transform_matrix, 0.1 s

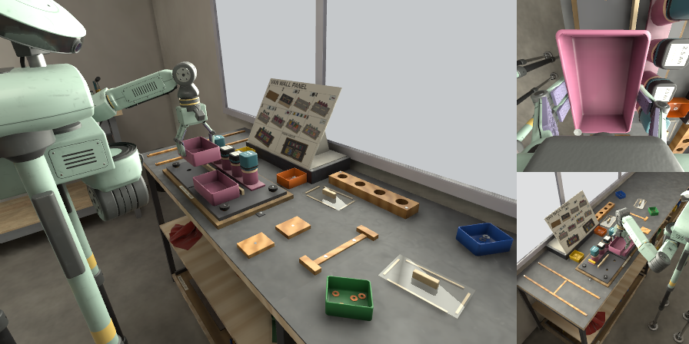R 519 200 163, 0 -1 -100, 100 -2 0, 97. Base. Camera 163 -751 514, 48 77 -42, 83 -55 -7
matrix: 0.018 1.000 -0.001 0.519 1.000 -0.018 -0.008 0.200 -0.008 -0.001 -1.000 0.163; gripper: 0.097
base: 0.000 0.000 0.000

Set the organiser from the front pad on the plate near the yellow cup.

matrix: 0.015 1.000 -0.001 0.524 1.000 -0.015 0.002 0.263 0.002 -0.001 -1.000 0.150; gripper: 0.092
